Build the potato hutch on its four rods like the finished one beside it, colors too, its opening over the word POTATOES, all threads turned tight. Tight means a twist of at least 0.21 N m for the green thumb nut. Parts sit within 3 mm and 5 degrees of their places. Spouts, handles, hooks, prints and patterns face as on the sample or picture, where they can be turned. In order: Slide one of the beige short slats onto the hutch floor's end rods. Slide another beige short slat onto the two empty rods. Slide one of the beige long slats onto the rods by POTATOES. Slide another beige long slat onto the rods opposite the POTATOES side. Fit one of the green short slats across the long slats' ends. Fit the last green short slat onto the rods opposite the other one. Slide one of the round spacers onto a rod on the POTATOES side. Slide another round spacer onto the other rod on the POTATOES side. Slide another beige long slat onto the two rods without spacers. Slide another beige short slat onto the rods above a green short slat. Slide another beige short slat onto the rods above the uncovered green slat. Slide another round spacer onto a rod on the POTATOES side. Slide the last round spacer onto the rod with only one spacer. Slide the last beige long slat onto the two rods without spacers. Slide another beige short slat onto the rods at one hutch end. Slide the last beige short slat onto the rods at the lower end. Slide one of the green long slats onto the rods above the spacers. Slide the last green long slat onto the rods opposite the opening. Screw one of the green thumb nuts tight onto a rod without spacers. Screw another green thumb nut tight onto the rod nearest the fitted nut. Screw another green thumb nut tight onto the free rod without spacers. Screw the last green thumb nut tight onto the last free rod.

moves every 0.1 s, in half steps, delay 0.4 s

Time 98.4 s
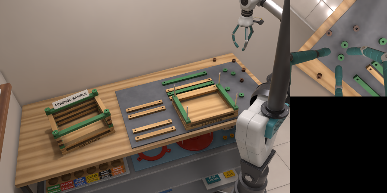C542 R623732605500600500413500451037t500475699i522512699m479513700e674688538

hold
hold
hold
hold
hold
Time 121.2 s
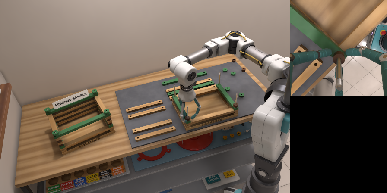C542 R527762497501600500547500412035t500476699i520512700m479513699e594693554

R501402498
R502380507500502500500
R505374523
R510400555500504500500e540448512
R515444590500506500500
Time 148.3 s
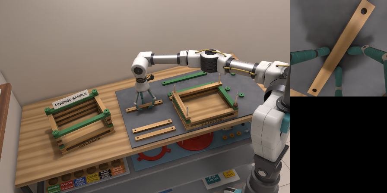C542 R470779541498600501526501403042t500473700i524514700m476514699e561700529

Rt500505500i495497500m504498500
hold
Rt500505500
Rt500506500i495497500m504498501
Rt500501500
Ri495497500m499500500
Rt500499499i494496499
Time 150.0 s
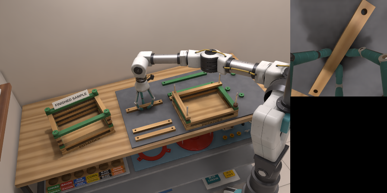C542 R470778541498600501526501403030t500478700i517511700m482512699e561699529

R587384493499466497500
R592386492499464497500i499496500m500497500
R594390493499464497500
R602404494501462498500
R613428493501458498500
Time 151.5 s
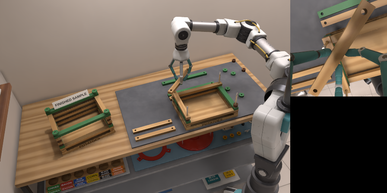C542 R527734539497600500585502447030t500477700i517511699m482511699e612682560

R627496490501450498500e626508492
R626496492499452497500e627504484
R626496492499452497500
R626498492499452497500
R615504492498456499500
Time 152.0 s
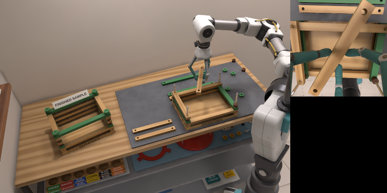C542 R554734538497600499598502480030t500477700i517511699m482511699e638685562

R592514492498464499500
R561516494498476499500
R532510494501486498500
hold
hold
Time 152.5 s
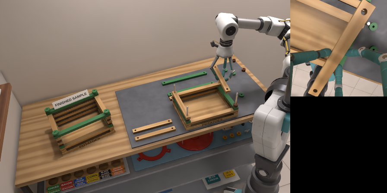C542 R580734537498600498599502515030t500477700i517511699m482511699e664686557

hold
R499506497498502499500
R498512499
R498518499
R498518499
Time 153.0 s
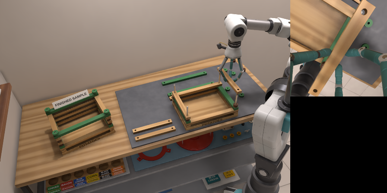C542 R588737537499600498597502526030t500477700i517511699m482511699e672687554

R499522497
R501524498
R501518496
hold
hold
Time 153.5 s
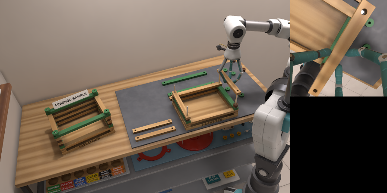C542 R588740537499600496597502525030t500477700i517511699m482511699e673688554

R499498497
hold
hold
R499516497
R499536497
R501558498
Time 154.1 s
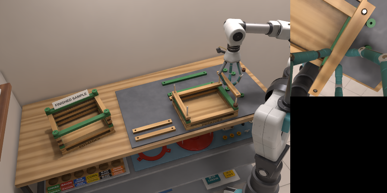C542 R588743537499600497597502525030t500477700i517511699m482511699e674689554

R501570496
R501564496
R499550496
R499528497
hold
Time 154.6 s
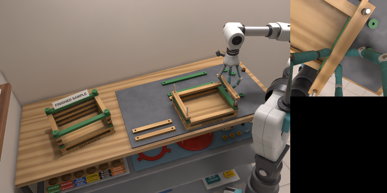C542 R588750537499600497597502525030t500477700i517511699m482511699e674690553

hold
R501498496
hold
hold
Rt500502500i500498500m500498500
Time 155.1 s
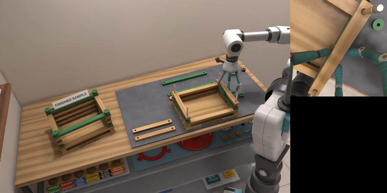C542 R588758537499600497597502525030t500477700i517511699m482511699e675692553

R499496497t500499500i500500501m501500500
Ri501500500m499501500
Rt500499500i502501500m498501500
Rt500499500m497501500
hold
Rt500499500m499500500
Ri502501500
R501486496
R501468498t500501500
R505444510500504500500m499500500
R511422534500508500500
R520408558501514498500
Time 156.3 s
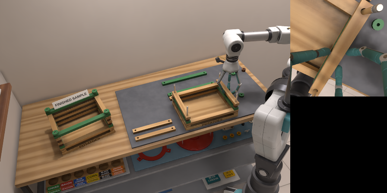C542 R588758537499600497597502525036t500475700i519512700m479512699e676692553

R529406578501518498500
R535422593503522499500
R539448605503526499500
R541480612503528499500
R541512617501528498500
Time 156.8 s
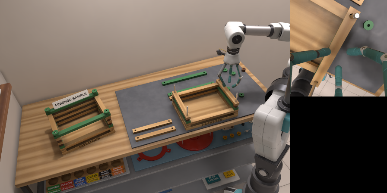C542 R589747542499600497598502521037t500475700i521513700m478512699e677690552

R541536617501526498500
R541548617503526499500
R542552615503526499500
R542552615504528499500
R542552615504528499500
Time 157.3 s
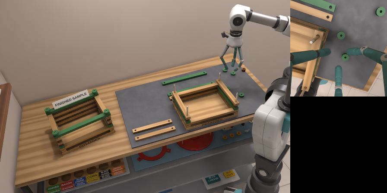C542 R597738565499600497600501503037t500475700i521513700m478512699e681689550

R542552615504528499500e494502506
R542552615503526499500
R540552614503526499500
R540552614504526499500
R542552615504526499500
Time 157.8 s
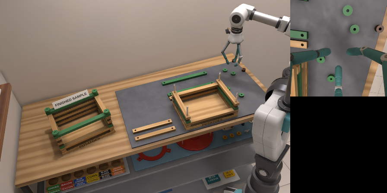C542 R606749590499600497599500484037t500475700i521513700m478512699e683690549

R541550612504526499500
R541550612503526499500
R537546600503524499500
R530538583504520499500
R521526554504514499500
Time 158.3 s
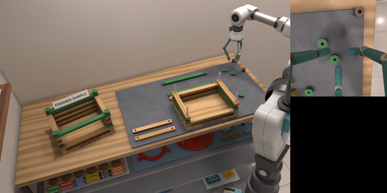C542 R614760615500600498594500465037t500475700i521513700m478512699e678692552

R511510527
hold
hold
hold
hold
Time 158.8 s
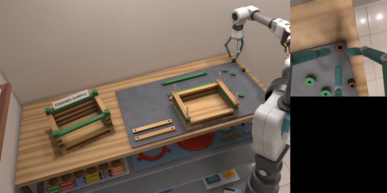C542 R621770635500600499587500450037t500475700i521513700m478512699e666695557

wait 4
R499508497t500502499i498498499m501499500
R499520497t500504499i495496499m504498499
R499530497t500502500i498498500m502499500
R499532497t500502499i497498499m503499499
R499530496t500500501i501501500m500500501
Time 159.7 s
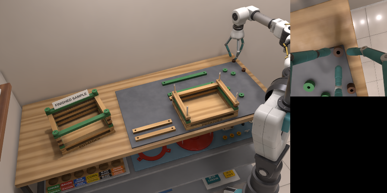C542 R622771637500600500586500449037t500475700i521513700m478512699e665695557

R499524497
R499516496t500499501i502501501
hold
hold
hold
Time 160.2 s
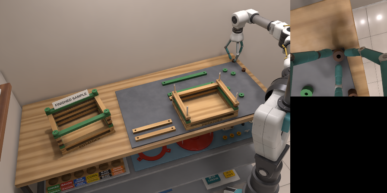C542 R622777637500600500586500449029t500479699i517510699m481511699e664697557

Rt500504500i497499500m503498500
Rt500506500i495497500m505497500
Rt500506500m505497500
Rt500506500i495497500m505497500
Rt500502500i495497500m505497500
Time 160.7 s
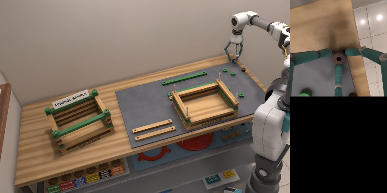C542 R622779637500600500586500449031t500478700i519511700m481511700e664698557

Rt500504498i495497498m506497498
Rt500508496i490494495m511494495
Rt500511496i487493494m513493494
R501494496
R501478496
R498456493
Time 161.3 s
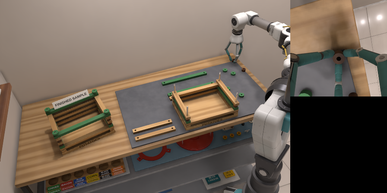C542 R622779637500600500586500449020t500484700i514508700m486508701e664698557

R494436470t500509497m512492495
R487426440
R480430406
R474440382
R470450368
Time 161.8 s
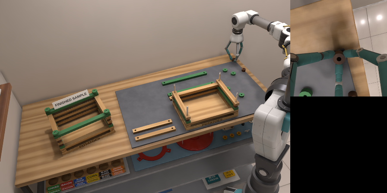C542 R622777637500600500586500449018t500485699i514508699m487508699e665697557

R467454365
R468456363
R468456363
R468456363i488492496
R468456363
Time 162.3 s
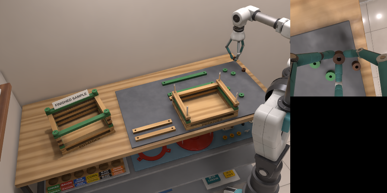C542 R617764619500600501586501449018t500485699i514508699m487508699e678693552

R468456363
R470456364
R469456366
R469456366
R467456365
